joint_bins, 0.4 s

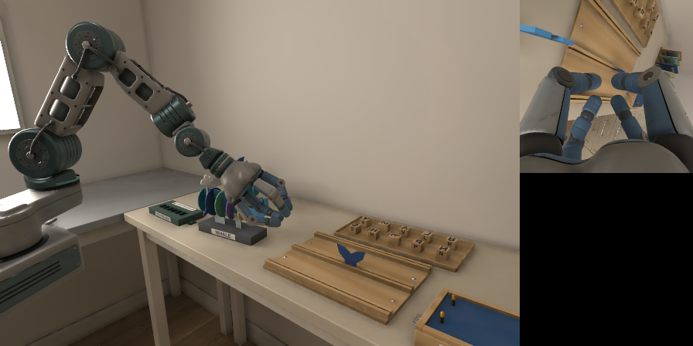R joints -13 80 27 119 12 -14 60, 368 -477 109, 10 -75 -65, -66 -54 52, 26, tips 0 -22 158, 23 0 158, 0 22 157, -23 0 157. Torso joints 576. Base. Camera -316 -695 383, 91 35 -24, 34 -94 -6

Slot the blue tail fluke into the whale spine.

147 89 167 67 181 174 177 41 128 128 128 128 128 128 128 128 128 128 128 128 128 128 128 128
